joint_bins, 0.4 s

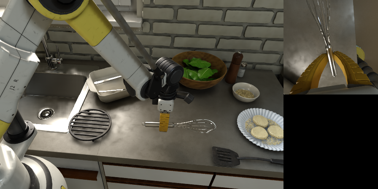R joints -41 43 148 0 90 41, 438 356 974, 0 0 -100, 0 -100 0, 19. Torso joints 256. Camera 411 -208 1620, -8 75 -65, 99 10 0

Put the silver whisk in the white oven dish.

98 114 111 128 128 155 31 128
